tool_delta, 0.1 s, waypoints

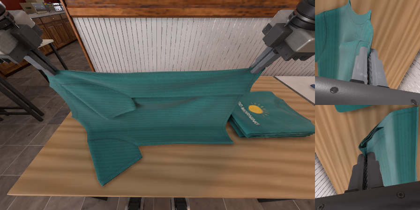R 298 151 309, -1 95 31, 2 31 -95, 3. L -314 151 297, -1 95 31, -1 -31 95, 4. Base. Head 0 45. Camera 1254, 0 71 71, 100 0 0

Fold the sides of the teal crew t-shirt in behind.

R501500500500500500497 L499501500499500500496 B500500500 E500504
